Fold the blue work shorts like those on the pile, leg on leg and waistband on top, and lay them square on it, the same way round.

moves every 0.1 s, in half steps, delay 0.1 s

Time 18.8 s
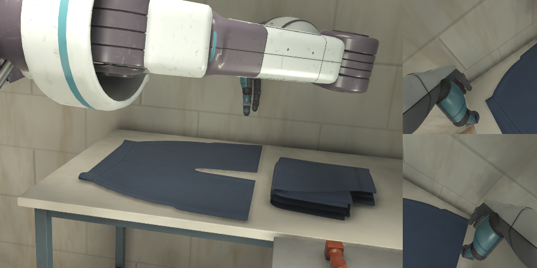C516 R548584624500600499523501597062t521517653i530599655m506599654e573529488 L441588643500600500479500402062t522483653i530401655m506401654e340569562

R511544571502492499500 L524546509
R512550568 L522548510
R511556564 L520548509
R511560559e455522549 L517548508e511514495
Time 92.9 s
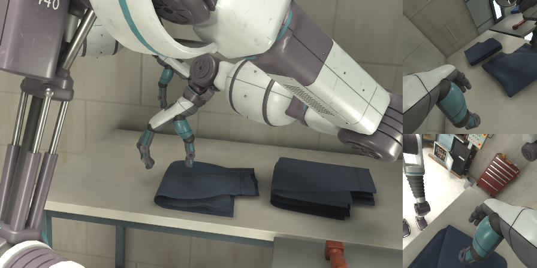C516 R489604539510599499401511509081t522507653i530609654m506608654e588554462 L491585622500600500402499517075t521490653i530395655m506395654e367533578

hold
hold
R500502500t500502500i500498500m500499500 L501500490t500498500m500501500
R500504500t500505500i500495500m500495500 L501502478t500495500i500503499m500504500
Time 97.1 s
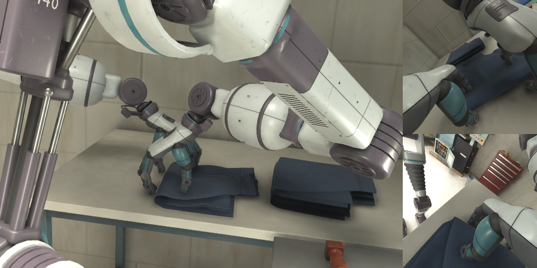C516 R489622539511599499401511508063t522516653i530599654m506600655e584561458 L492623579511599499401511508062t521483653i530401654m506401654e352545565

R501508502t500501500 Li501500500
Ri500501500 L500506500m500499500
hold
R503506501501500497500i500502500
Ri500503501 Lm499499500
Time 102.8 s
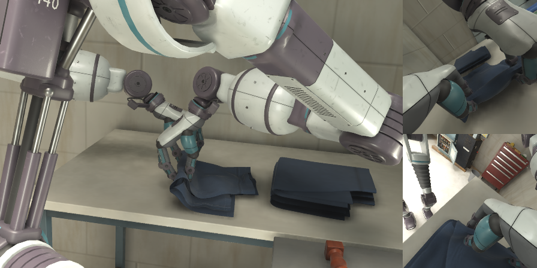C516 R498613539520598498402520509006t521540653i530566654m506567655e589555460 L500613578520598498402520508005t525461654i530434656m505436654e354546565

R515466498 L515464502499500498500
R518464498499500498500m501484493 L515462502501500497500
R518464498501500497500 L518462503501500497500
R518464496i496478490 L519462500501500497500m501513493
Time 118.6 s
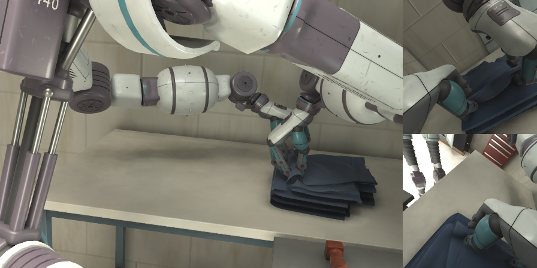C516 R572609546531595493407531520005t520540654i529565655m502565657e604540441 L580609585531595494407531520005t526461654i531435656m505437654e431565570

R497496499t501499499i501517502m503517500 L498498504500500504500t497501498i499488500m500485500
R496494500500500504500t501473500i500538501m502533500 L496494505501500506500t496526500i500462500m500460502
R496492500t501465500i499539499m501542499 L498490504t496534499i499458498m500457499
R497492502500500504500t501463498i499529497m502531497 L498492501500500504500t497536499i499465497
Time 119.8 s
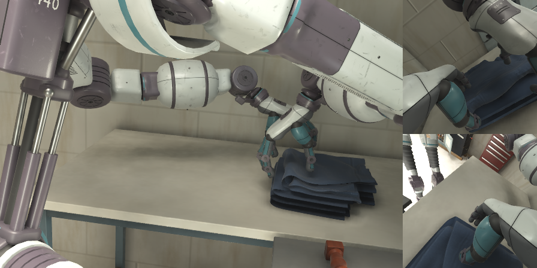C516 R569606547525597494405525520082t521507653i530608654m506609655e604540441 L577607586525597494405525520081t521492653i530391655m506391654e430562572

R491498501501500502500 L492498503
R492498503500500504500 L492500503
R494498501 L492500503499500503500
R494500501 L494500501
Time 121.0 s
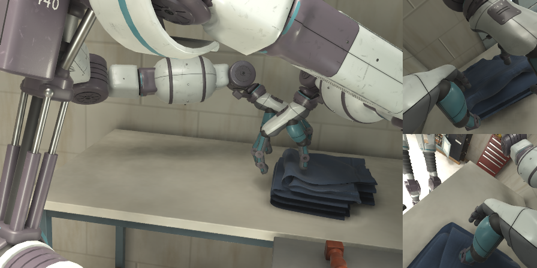C516 R565605547519598495404520521082t521507653i530608654m506609654e604541441 L573605587519598496404520520081t521492653i530391655m506391654e428560574

R496486500 L497486502502500503500
R497486499500502504500 L496486500500500504500
R497482502 L497482502500500504500
R497480502502500503500 L497480502
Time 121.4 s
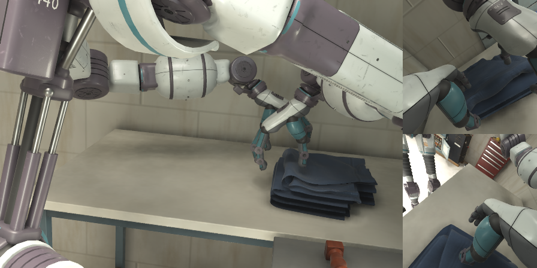C516 R564602547517598496404517521082t521507653i530608654m506609654e604541440 L572603587516599496404517521081t521492653i530391655m506391654e428557576

R494480501 L496482500502502503500
R496482500500500504500 L494480501
R494480501 L494478501500500504500
R494482501500500504500 L491480501
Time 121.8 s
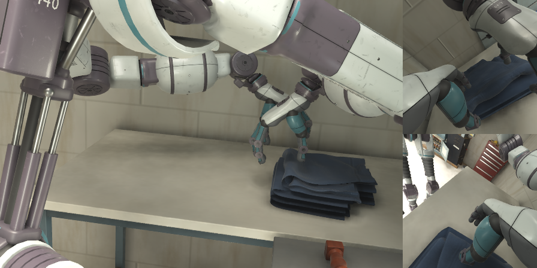C516 R563598548515599497403515521082t521507653i530608654m506609654e604540440 L572598587514599497403515522081t521492653i530391655m506391654e428555577

R489480502 L491480501499500503500
R489478502499500503500e504488502 L489478502501500502500
R488476503499500503500 L489476502500500504500
R489476502 L488476503
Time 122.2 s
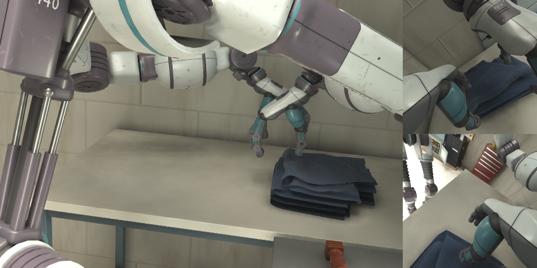C516 R561594548512599497403513521082t521507653i530608654m506609654e605539441 L569594587512599497403513521081t521492653i530391655m506391654e427553578

R487478501502500503500 L487478501499500503500
R488476503502500503500 L485478502501500502500
R488474503 L486474504502500503500
R489482502499500503500 L489482502
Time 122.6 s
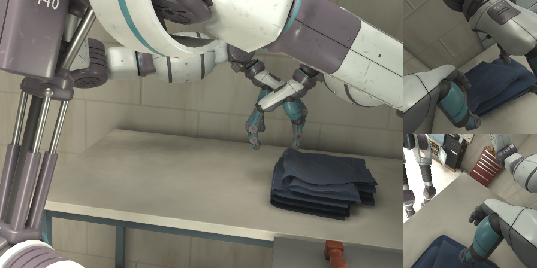C516 R558589549510599498403511521082t521507653i530608654m506609654e605538441 L567589588510599498403511521081t521492653i530391655m506391654e426550580

hold
hold
hold
R500498500
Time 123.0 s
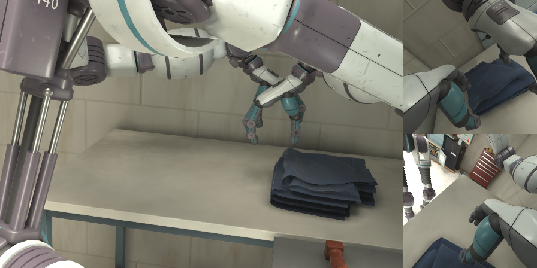C516 R557587549509600497403510521082t521507653i530608654m506609654e605537442 L565587588509600498403509521081t521492653i530391655m506391654e425549581

hold
L500498500
hold
R500500500
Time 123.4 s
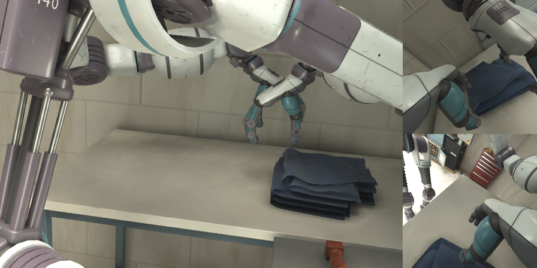C516 R557587549509600497403510521082t521507653i530608654m506609654e605537442 L565587588509600498403509521081t521492653i530391655m506391654e425549581

hold
hold
R501512494 L502514496
R503526489 L504526495
R505534485 L504534495
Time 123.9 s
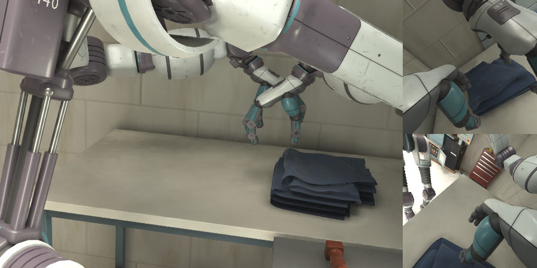C516 R557588548509600497403510521082t521507653i530608654m506609654e605537441 L566588588509600498403509521081t521492653i530391655m506391654e425549581

R506530487502500499500 L503530498499500498500
R503528489 L502530496
R500530488 L500530496
R499526491 L501526497
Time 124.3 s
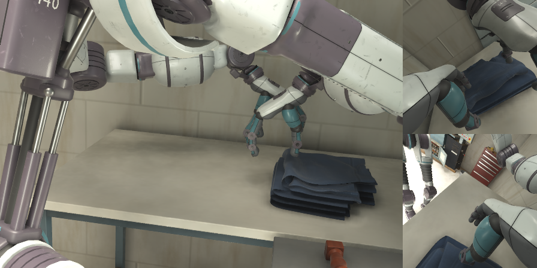C516 R557595545510600498403510521081t521507653i530608654m506609654e605541437 L566596587510600498403510521081t521492653i530391655m506391654e425553578

R500526493 L500526500
R499526494e500504496 L499526498
R500526496 L499524498499500498500
R496522498 L497520499
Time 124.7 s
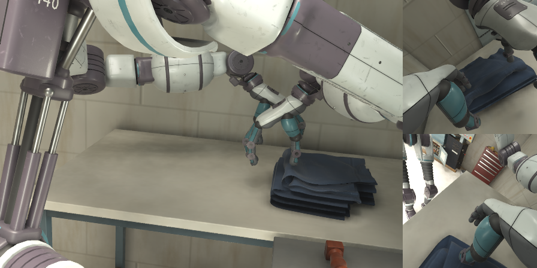C516 R557600544510600498403510521081t521507653i530608654m506609654e604542436 L566600586510599498403510521081t521492653i530391655m506391654e425555577

R493526497 L496522500
R493524500 L494522501
R492522503 L492522503e493502500
R489522502 L491520501
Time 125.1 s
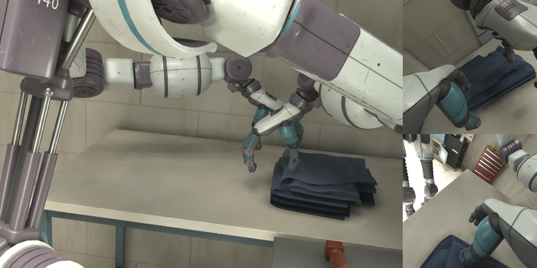C516 R556605544510600498403510521082t521507653i530608654m506609654e603544436 L565605587510599497403511521081t521492653i530391655m506391654e424557576

R489520502 L491516501
R492516503t501501501 L493514500
R497510502 L497510502
R498506501 L498506501m500500501
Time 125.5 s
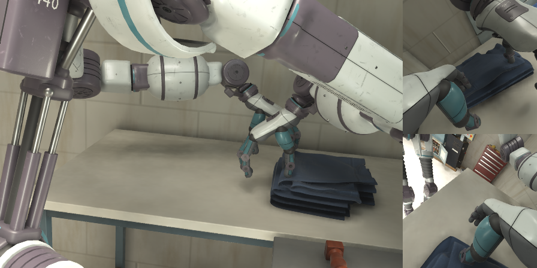C516 R554609544510599498403510521082t521507653i530608654m506609654e602546437 L564608587511599497403511521081t521492653i530391655m506391654e423557576

hold
R500502500 L500502500
hold
R500502500500500500500
Rt500502500
Lm499500500
hold
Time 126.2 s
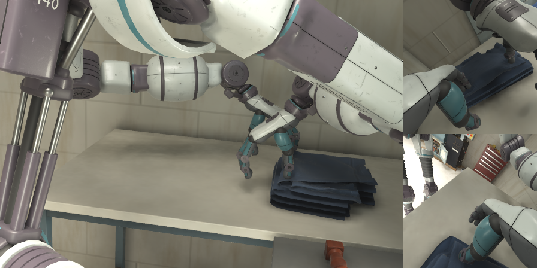C516 R554609544510599498403510521081t521507654i530608654m506609654e602546437 L564608587511599497403511521081t521492653i530391655m506391655e422558576

R500498500t501501499
R501492502500500500500 L501494502
R503484501 L501486502
R503478501 L499482503m500501499
R500478500 L498482501501500502500
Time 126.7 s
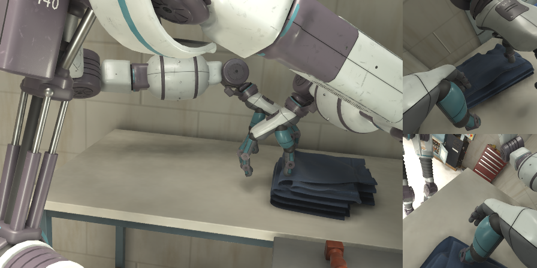C516 R555607544510599498403511521080t522508653i530608654m506609654e603546437 L564607587511599497403511521081t521492653i530391655m505391655e422557576

R500478500t499499500 L500480500m501500500
R500478500t499499501 L500478500
R502476499 L500478500
R500476500 L498478501
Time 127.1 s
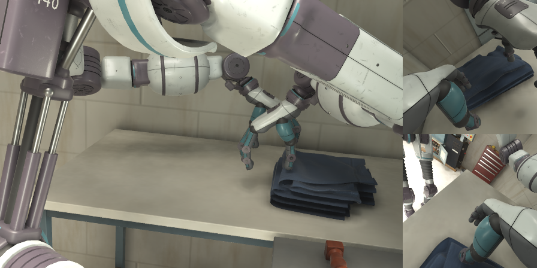C516 R555602544510599498403510521081t521507653i530608654m506609654e603544437 L563602587510599498403510521081t521492653i530391655m506391655e422556577

R500476500 L497476499
R496476498e508484502 L494476501
R495474496 L488474500
R494472494 L485474502
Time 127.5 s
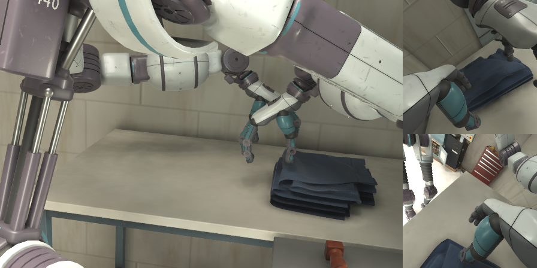C516 R554597544510599498403511521081t521507654i530608654m506609654e604542437 L563598587510599498403510521081t521492653i530391655m506391655e422554578

R492472491 L481472500
R489472490 L478472499
R489472490 L476472499
R489474490 L477474500
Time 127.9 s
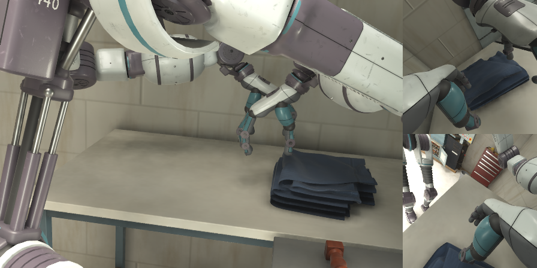C516 R552592542510599498403510521081t521507654i530608654m506609654e606539436 L559592587510599498403510521081t521492653i530391655m506391655e418552580

R493484493 L486482500
hold
L500500500
hold
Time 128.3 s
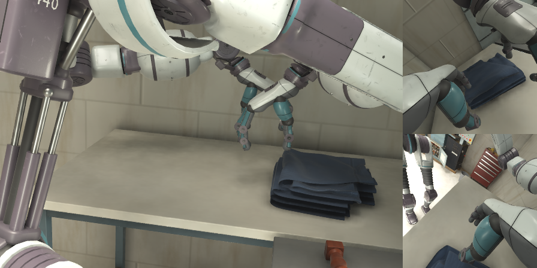C516 R551589541510599498403510521081t521507654i530608654m506609654e606538436 L556589587510599498403510521081t521492653i530391655m506391655e415551581

hold
hold
R498496497t500496500i500504500m500504500 L488496500500498500500t500504500i500497500m500497500
R497494492500502500500t500492500i500508500m500508500 L478494502501494502500t500507500i500493500m500493500
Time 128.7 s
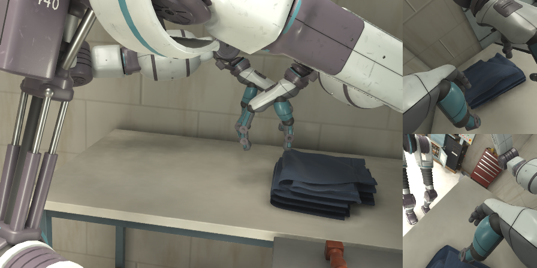C516 R551589541510599498403510521081t521507654i530608654m506609654e606538436 L556589587510599498403510521081t521492653i530391655m506391655e415551581

R495492489500504500500t500489500i500511500m500511500 L467490504501492502500t500510500i500490500m500490500e465488505
R493492485500506500500t500488500i500511500m500511500 L463488502499492503500t500511500i500489500m500489500e463486504
R492492484501506502500t500489499i500509500m500511500 L457486503498490501500t500512500i500493501m500489500e457488503
R494490483501506502500t500490498i500510499m500511500 L454488502498490501500t500511499i500494500m500489500
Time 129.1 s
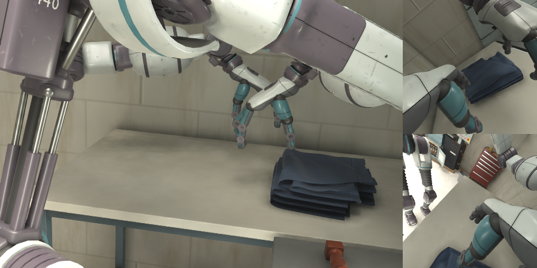C516 R550587539510599498404510524107t521494654i530621655m506621655e607538434 L549586588509600499402509516104t521504653i530379655m506380655e409549581

R493490481501506502500 L448488504501488502500t500508499i500493499m500491500
R492488479501508502500 L444482504501488502500i500493498
R488488477499508503500 L439484505499488503500
R488488477499508503500 L435486505500486504500
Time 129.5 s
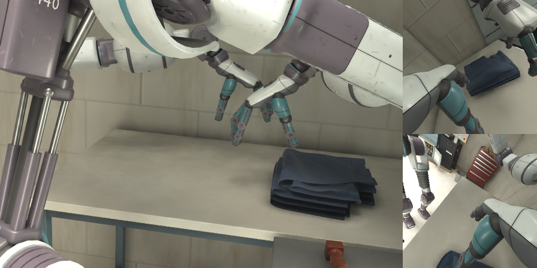C516 R549585535509600498405509529119t521487652i530630654m506630655e608537429 L538583589508600499401508508119t521513652i530371654m506370655e398547581

R488488477501508502500 L435486505500484504500
R488490477501508502500 L432486505499484503500
R487490475499508503500 L429490504499486503500
R484488475499510503500 L425492504499484503500
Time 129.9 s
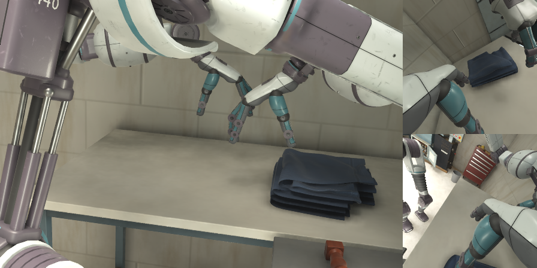C516 R546582529507600498407507535119t521486652i530630654m506630655e609537422 L523581590506600500400506495119t521514652i530370653m506370655e381543580

R484490475501510502500 L425492504499484503500
R483490473501510502500 L425494504499484503500
R483492473499510503500e506490472 L425496504499484503500
R484492475499510503500 L425496504499484503500e427460482
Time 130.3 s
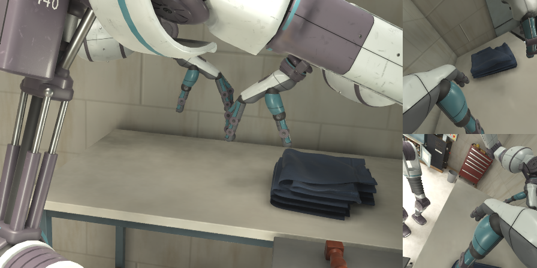C516 R542580525506600498409506541119t521486652i530630654m506630655e610536418 L509579591505600501401505485119t521514652i530370653m506370655e370539577

R484494475501508502500 L423496505498484504500
R482494476502508503500 L425496504498484504500
R482494476501508502500 L427498503499484503500
R481494477501508502500 L428496502499484503500
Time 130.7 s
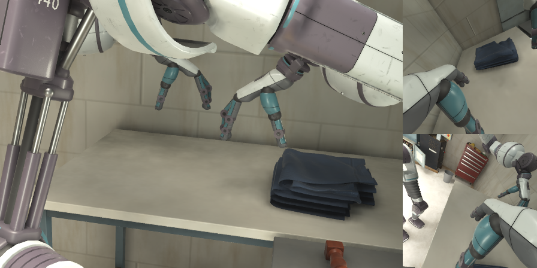C516 R539579519504600498412504547119t521486652i530630654m506630655e611535412 L494578593503600500404503474119t521514652i530370653m506370655e355531573

R479494478501508502500 L429496504499484503500
R480496479500508504500 L432498505499486503500
R481496481500508504500 L436500502499486503500
R482498483501508502500 L440500502499486503500
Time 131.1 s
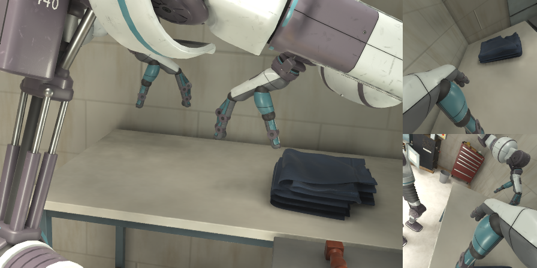C516 R535578515502600499415502552119t521486652i530630654m506630655e611534408 L479578593501600500407501464119t521514652i530370653m506370655e342521567

R482498483501506502500 L444498502498488501500
R483498485501506502500 L449498501498490501500
R487498487 L453498504499490503500
R488498489501504502500 L459500502499490503500
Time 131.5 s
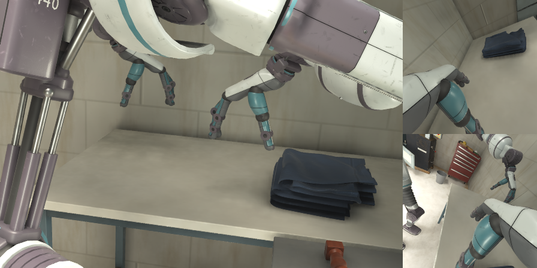C516 R531577512501600500417501556119t521486652i530630654m506630655e610534404 L468577594501600500410501456119t521514652i530370653m506370655e332511562

R489500490501504502500 L465502501500492500500
R490500492500504500500 L472500501500494500500
L482500502
hold
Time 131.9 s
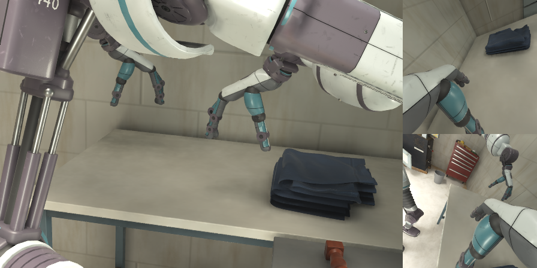C516 R529577510501600500419501558119t521486652i530630654m506630655e610535402 L461577594500600500413500451119t521514652i530370653m506370655e327503558

hold
hold
R500500500
hold
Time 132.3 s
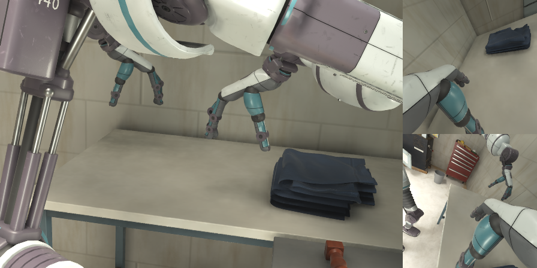C516 R529577510501600500419501558119t521486652i530630654m506630655e610535402 L461578594500600500413500451119t521514652i530370653m506370655e327503558

hold
hold
hold
hold
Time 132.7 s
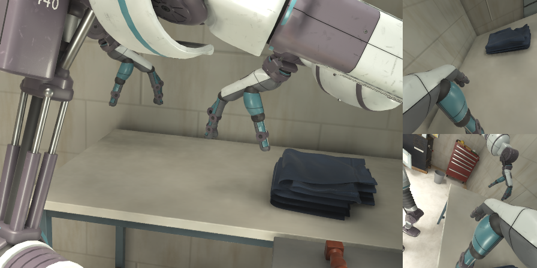C516 R529577510501600500419501558119t521486652i530630654m506630655e610535402 L461578594500600500413500451119t521514652i530370653m506370655e327503558

hold
hold
hold
hold
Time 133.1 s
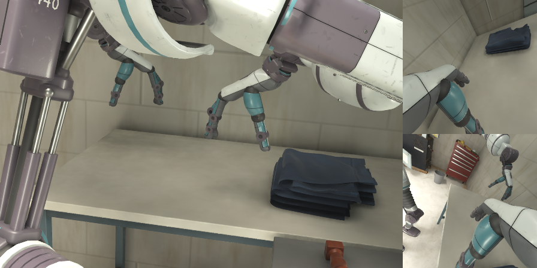C516 R529577510501600500419501558119t521486652i530630654m506630655e610535402 L461578594500600500413500451119t521514652i530370653m506370655e327503558

done
